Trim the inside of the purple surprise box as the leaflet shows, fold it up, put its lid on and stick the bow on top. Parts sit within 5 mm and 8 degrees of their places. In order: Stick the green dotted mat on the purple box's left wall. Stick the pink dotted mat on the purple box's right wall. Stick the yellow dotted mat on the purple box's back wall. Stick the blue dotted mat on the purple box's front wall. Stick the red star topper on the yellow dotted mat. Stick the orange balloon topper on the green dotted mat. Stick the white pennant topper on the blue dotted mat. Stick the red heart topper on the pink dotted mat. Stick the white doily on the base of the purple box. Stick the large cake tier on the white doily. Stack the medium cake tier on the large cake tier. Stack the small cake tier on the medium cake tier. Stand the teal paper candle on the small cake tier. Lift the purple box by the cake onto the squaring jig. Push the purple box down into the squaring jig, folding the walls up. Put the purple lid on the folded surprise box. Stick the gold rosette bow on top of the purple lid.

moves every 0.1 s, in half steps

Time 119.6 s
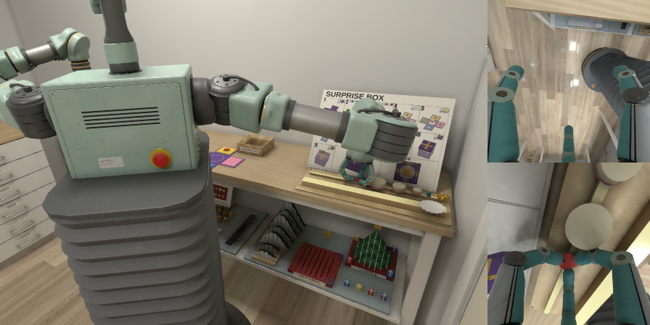C526 R590625465501600502436502423021t500482632i516509632m484509633e574558395 L359570513500600500600500510142t500582647i571459647m429459647e308527468

Rt500502499i496498498
R500498498
hold
Rm504498498
hold
R500494498e500504502
R498484498e500502500
R487474506500506500500
R466468515500514500500
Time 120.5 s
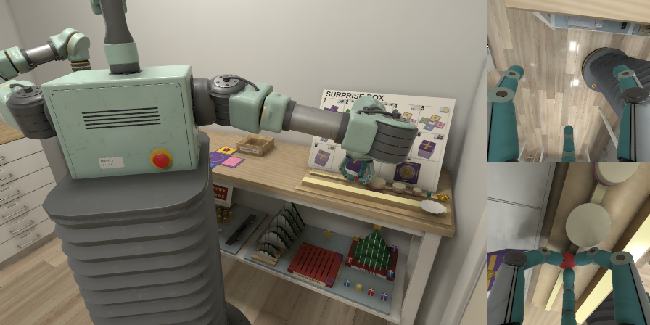C526 R590623465501600502435502424020t500482632i515509632m484509633e574558395 L359570513500600500600500510142t500582647i571459647m429459647e308527468

R443472526500524500500
R420482537500532500500e515474534
R407492542500538500500e516476548
R401496547500540500500e518478560
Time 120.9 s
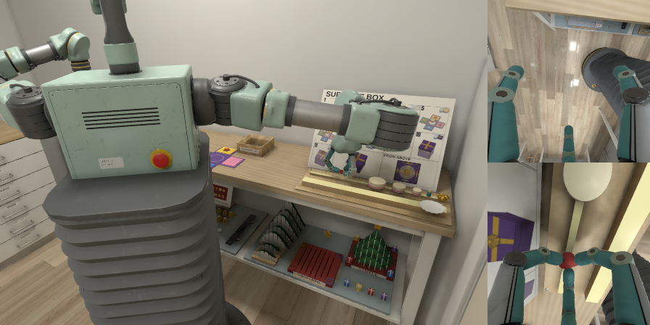C526 R577620472502600502422503437020t500482632i515509632m484509633e576553400 L359570513500600500600500510142t500582647i571459647m429459647e308527468

R399496545500542502500e517476570
R399496545500542502500e516474581
R399498545500542502500e514480589
R399496547500542502500
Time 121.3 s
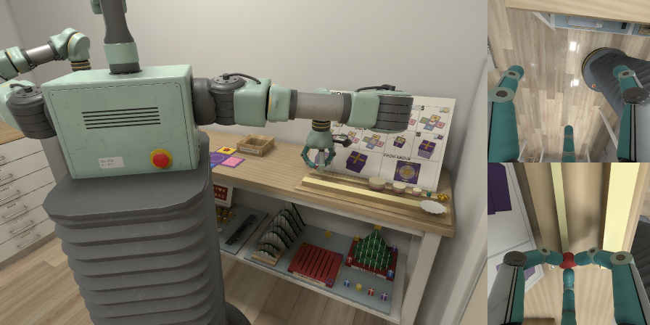C526 R558620481502600501408502460020t500482632i515509632m484509633e579549414 L359570513500600500600500510142t500582647i571459647m429459647e308527468

R397496548500544502500
R399496547500544500500
R399498547500544500500
R399498545500542502500
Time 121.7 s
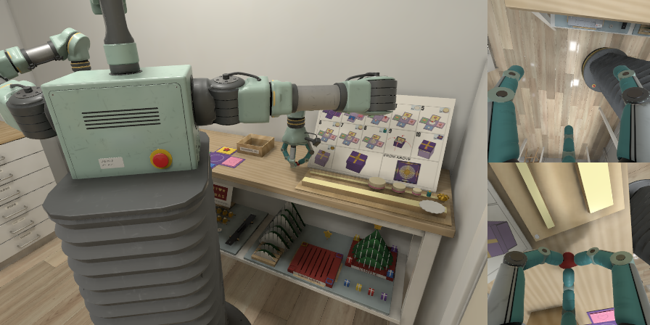C526 R540620491502600501401502487020t500482632i515509632m484509633e580545435 L359570513500600500600500510142t500582647i571459647m429459647e308527468

R399496545500542502500
R399496547500542502500e464482630
R399496547500542500500e452480631
R399496547500544500500e442480629
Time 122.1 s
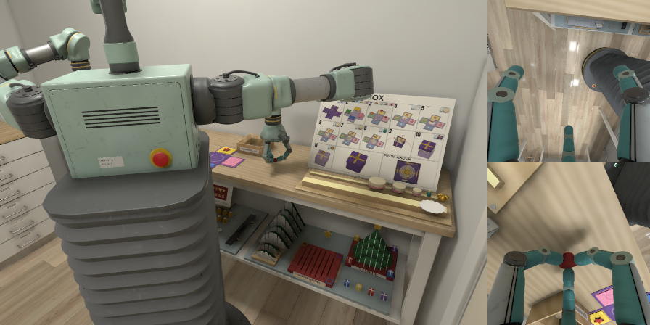C526 R521620500502600500401502514020t500482632i515509632m484509633e574542459 L359570513500600500600500510142t500582647i571459647m429459647e308527467

R399498545500544500500e433484624
R399496547500544500500e428482616
R399498547500542500500i498497499m505498498
R401502545500542500500
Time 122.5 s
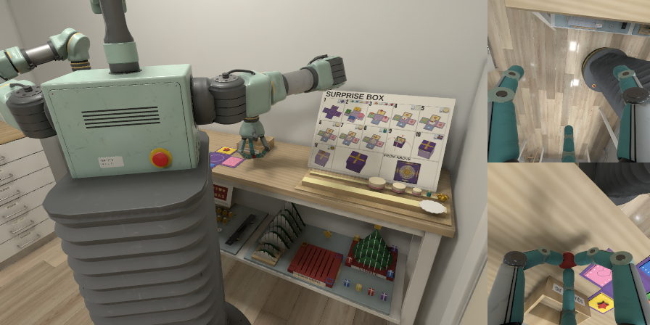C526 R502620509503600499409503541020t500482632i515509632m484509633e561538481 L359570513500600500600500510142t500582647i571459647m429459647e308527467

R407512542502540500500
R416518537502536500500
R433520529502528502500
R456516520500518502500
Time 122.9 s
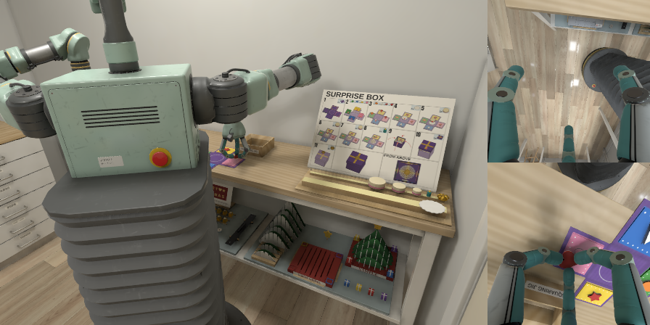C526 R486623517503600499421503561020t500481633i516508633m485509633e546538496 L359571513500600500600500510142t500582647i571459647m429459647e307527467

R477510509500510502500i497498498m502498498
R490502503
hold
Ri498499499
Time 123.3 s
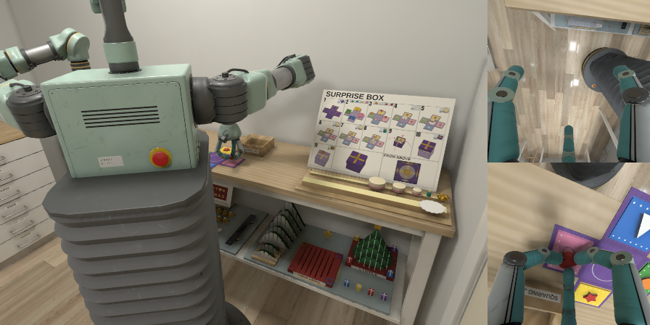C526 R483625519502600498424503565020t500481633i516509633m485509633e544539498 L359570513500600500600500510142t500582647i571459647m429459647e307527467

hold
hold
hold
R502498498
R504498498
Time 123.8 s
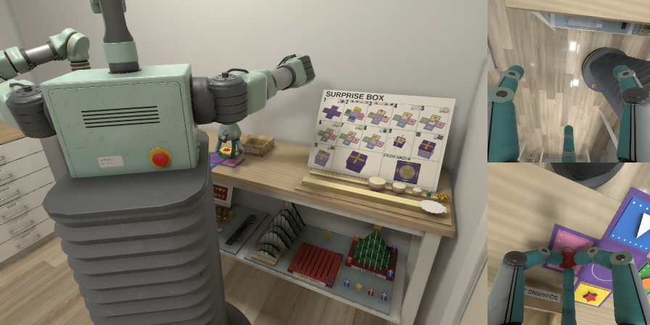C526 R483624519502600499424502565020t500482633i516509633m485508632e544539498 L359570513500600500600500510142t500582647i571459647m429459647e307527467

hold
hold
R502498498
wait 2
R500500498
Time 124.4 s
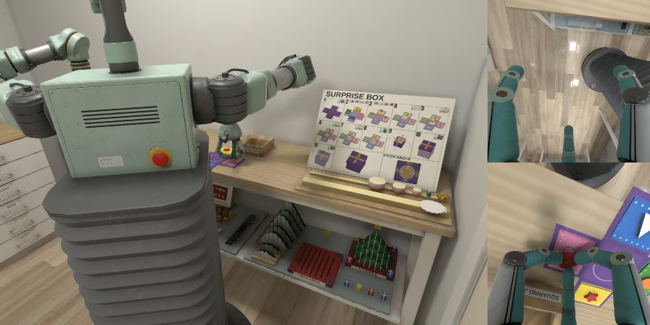C526 R483625519502600499424502565020t500482633i516509633m485508632e544539498 L359570513500600500600500510142t500582647i571459647m429459647e307527467

R500502498500498500500
R500504498500494500500
R500506500500492500500i498497499m502499499
R500506500502492500500
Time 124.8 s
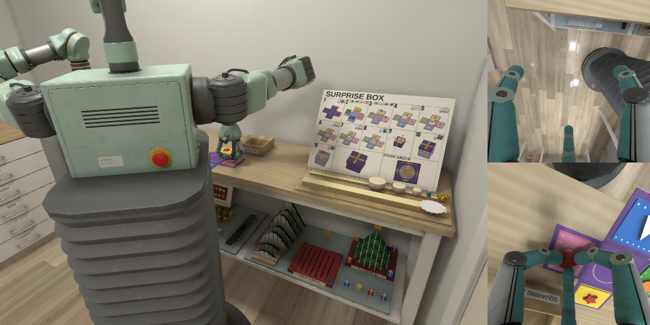C526 R483626519502600498422503562020t500482633i516509633m485508633e544540498 L359570513500600500600500510142t500582647i571459647m429459647e307527467

R500508500502492500500
R500510498500494500500
R500510498500496500500
R500510498
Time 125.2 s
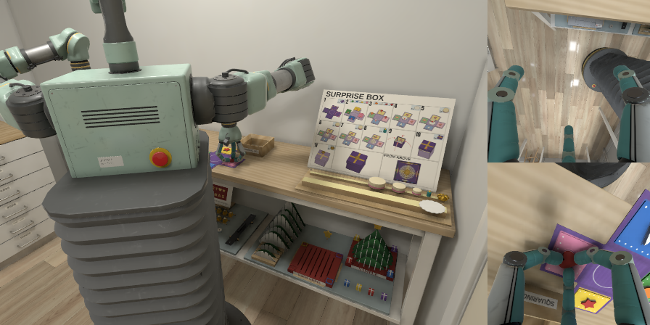C526 R483628519502600499419502559020t500481633i516508633m485508632e543542498 L359570513500600500600500510142t500582647i571459647m429459647e307527467

R502508498
Ri497498498
Rm503499499
R502502500
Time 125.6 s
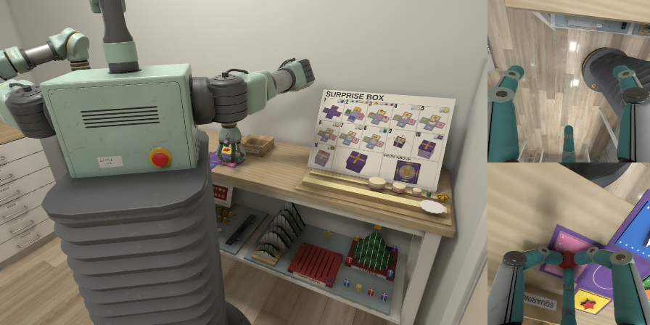C526 R483628519502600499419502559020t500481632i516508632m485508632e543542498 L359570512500600500600500510142t500582647i571459647m429459647e307527467

R502500498i498498499m502499499
Rt500501500i499499500m501500500
Rt500499500i501500500m499500500
Rt500498500i502501500m498501500
R502500498t500496500i503502500m496502500
Rt500495500i504503500m495503500
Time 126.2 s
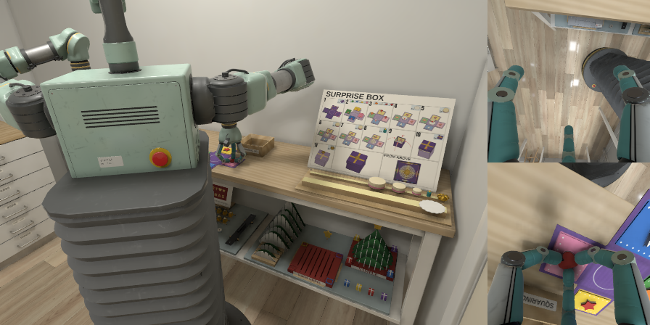C526 R483629519502600499419502559024t500479632i517509632m483509632e543542498 L359570513500600500600500510142t500582647i571459647m429459647e307527467

Ri504503500
R500496498m497502500
hold
hold
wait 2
